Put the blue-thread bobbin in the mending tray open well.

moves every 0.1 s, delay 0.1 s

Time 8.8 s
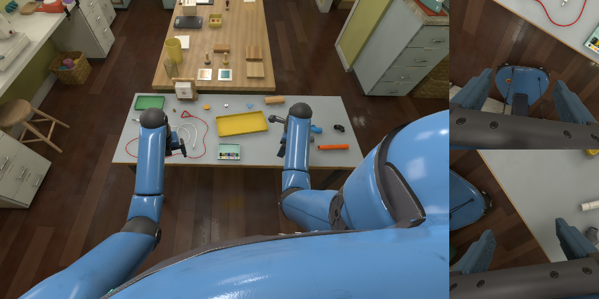C559 R565698371499600503537498593094e552649291 L447679346500600501596500528094e446643269

hold
B503500500
B509500500
B516500500
B522499500
B525499500
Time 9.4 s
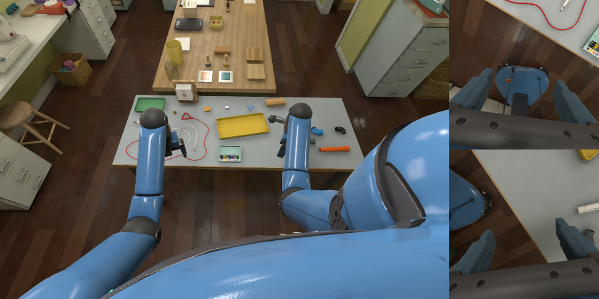C559 R565697372499600503537497593094e551649293 L447678347500600501596500528094e445643271

B525500500
B520500500
B511500500
hold
hold
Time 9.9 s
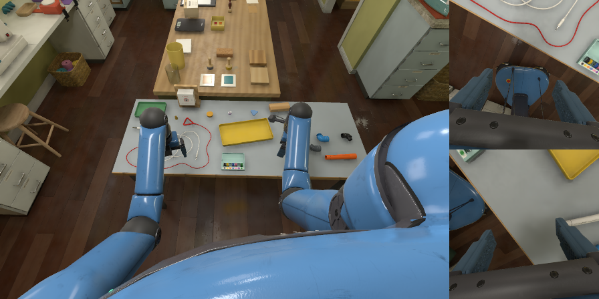C559 R565698371499600503537498593094e552649290 L448679346500600500596500528094e446643268

hold
hold
hold
hold
hold
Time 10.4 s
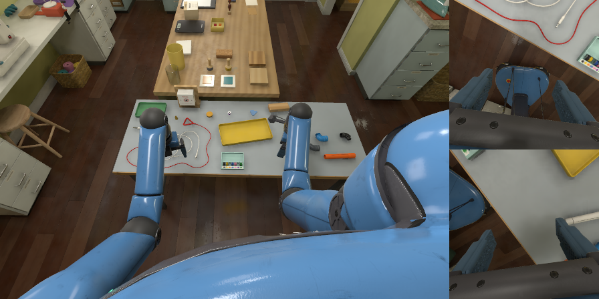C559 R565698371499600503537498593094e552649291 L447679346500600501596500528094e446643269

R500499499
hold
hold
R487500498502497500497
R473501497504495500492
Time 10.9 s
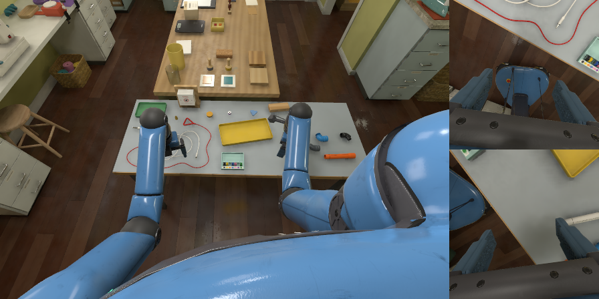C559 R563698371499600504535496593094e551649291 L447679347500600501596500528094e445643270

R461503494504494501500
R453504492504494501486
R450507490505493501500
R451509490505493501496
R452512490505494501500
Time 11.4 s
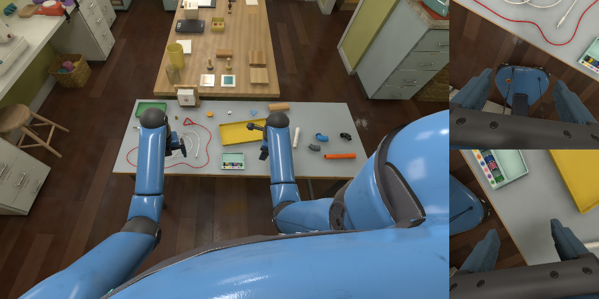C559 R538701367497599512524489596076e545652280 L448679346500600501596500528094e446643270

R453515491505494501500
R455520493505494501500
R458524495505493501500
R466526497504493501500
R476526499504494501500
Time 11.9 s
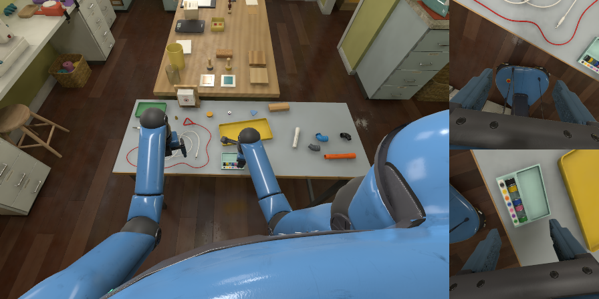C559 R514714363494598521511479597076e542653275 L448679346500600501596500528094e446643269

R486523502504494501500
R493518503504495501500
R498509502503497501500
R500503500
hold
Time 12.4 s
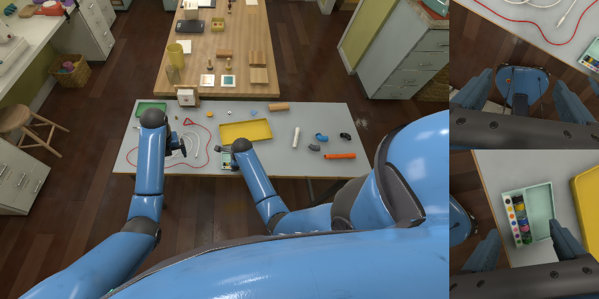C559 R510720364491596525505475597076e542653274 L447679346500600501596500528094e445643269

hold
R496507504493499502460
R492515506486498504460
R493517506484497504460
R496515503485497504500
R498511501490498503460
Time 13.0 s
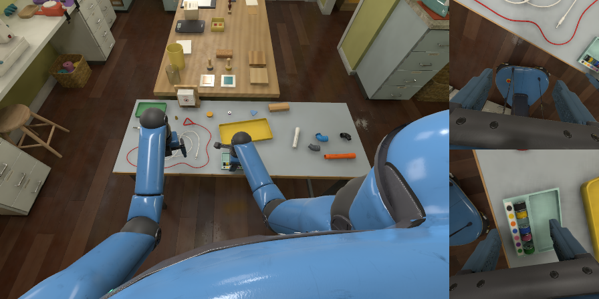C559 R508727366485599503502497600058e538649289 L447679346500600501596500528094e446643269

R500509500497500501472
R500507499
R500505498
hold
R500501500
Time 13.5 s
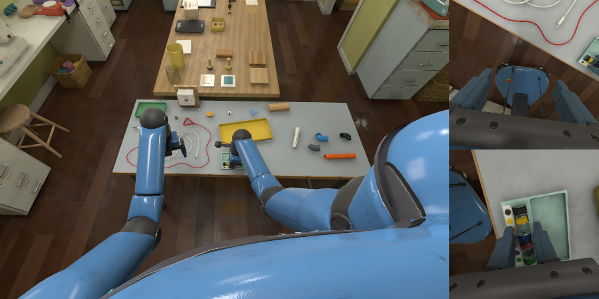C559 R508731366484599501502500600030e538648293 L447679347500600501596500528094e446643270

hold
hold
hold
hold
R500500500500500500487
hold
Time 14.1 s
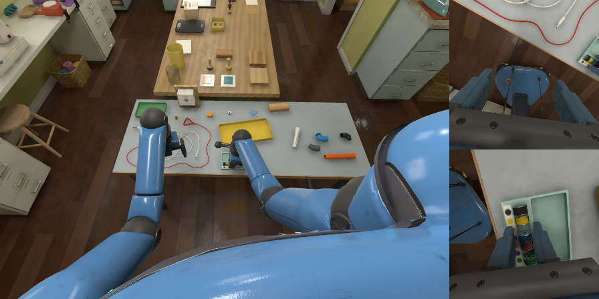C559 R508731366484599501502500600030e538648293 L447679346500600501596500528094e446643270

hold
hold
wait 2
R500499500
R500497500
R500495500
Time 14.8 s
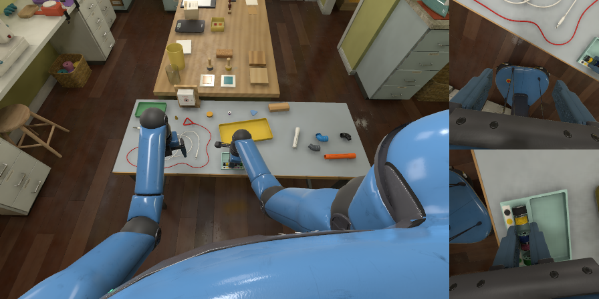C559 R508730366484599501502500600020e538648292 L447679346500600501596500528094e446643269

R500493499
R500491499
R500490500
R500492500
hold
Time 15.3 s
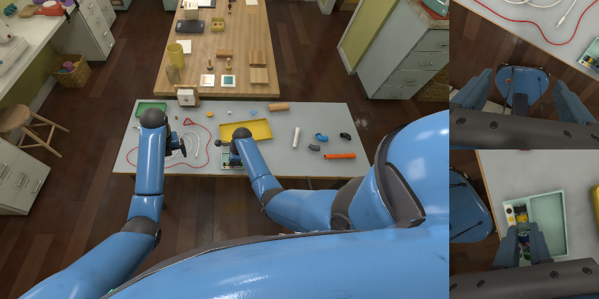C559 R508726366484599501502500600020e538649291 L447679346500600501596500528094e446643270

hold
hold
hold
R501499506
R501499513
R500501518
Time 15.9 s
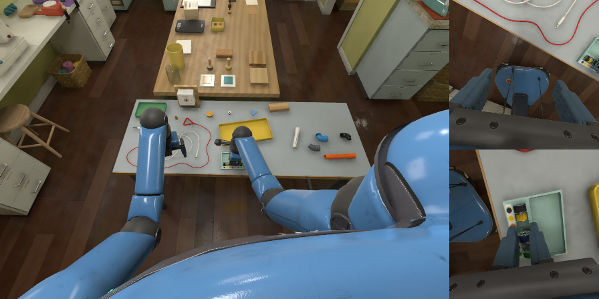C559 R508726368484599501502500600020e538648294 L447679346500600501596500528094e446643270

R500503520
R500505517
R501507513
R501508507
R500506502
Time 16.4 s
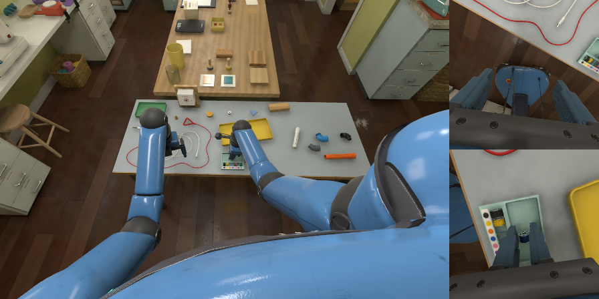C559 R508729376484599500502500600020e536643304 L447679346500600501596500528094e446643269

R500504500
R500503499
hold
hold
R500500500
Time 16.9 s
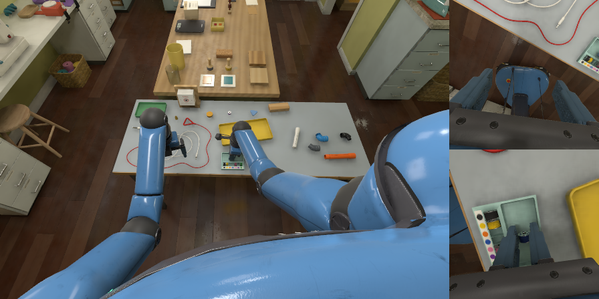C559 R508731377484599501502500600020e535643305 L447679346500600501596500528094e446643269

hold
R500499500500500500514
R500499500500500500506
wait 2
R500499500
R500494500
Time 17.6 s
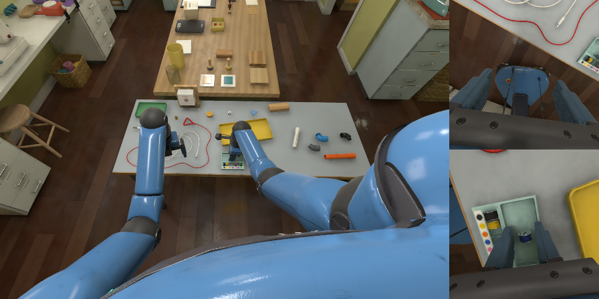C559 R508731377484599500502500600026e535642305 L447679346500600501596500528094e446643269

R500488499501500500518
R499478498505500499500
R498469497510501498539
R497463492512502498500
R495462489513502498540
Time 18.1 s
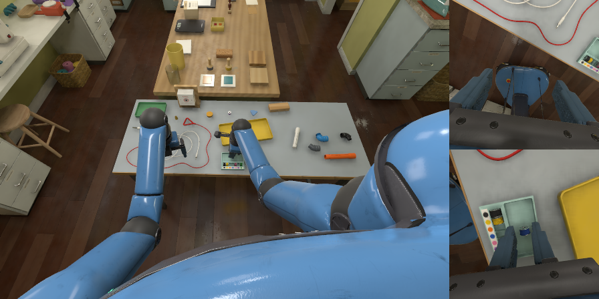C559 R507720376486598511503490599030e538649291 L447679346500600500596500528094e446643269

R494466488513502497540
R494472489512502497529
R497484494507501499500
hold
hold
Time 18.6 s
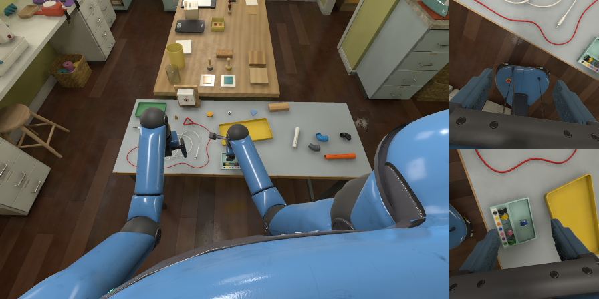C559 R505705371490595530505471596081e540652279 L447679347500600501596500528094e446643270

hold
hold
hold
R499499499
hold
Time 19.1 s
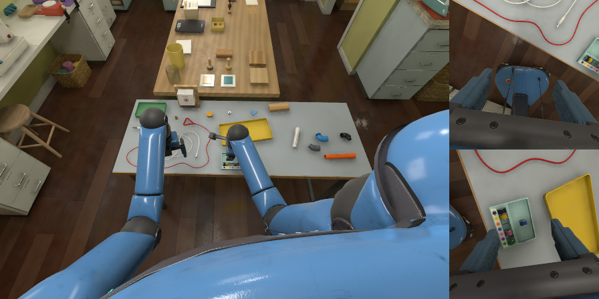C559 R505705371490595529505471596081e540652279 L447679346500600501596500528094e446643269

hold
hold
hold
hold
hold
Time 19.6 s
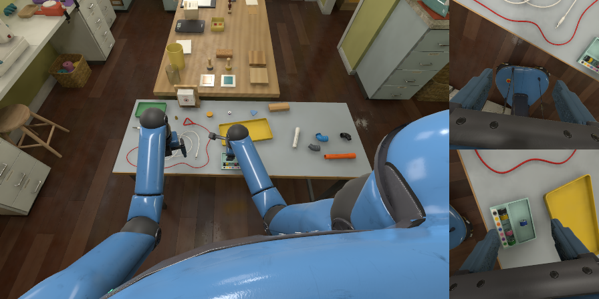C559 R505705371490595529505471596081e540652279 L447679346500600501596500528094e446643269

hold
hold
hold
hold
hold
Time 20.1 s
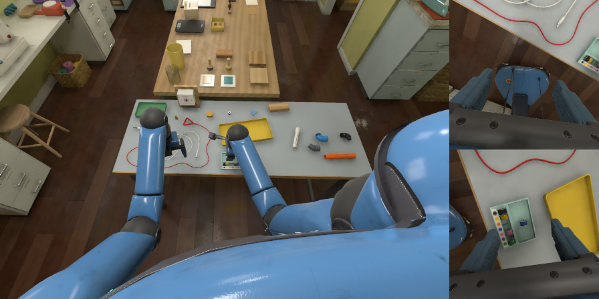C559 R505705371490595529505471596081e540652279 L447679346500600501596500528094e446643269

done
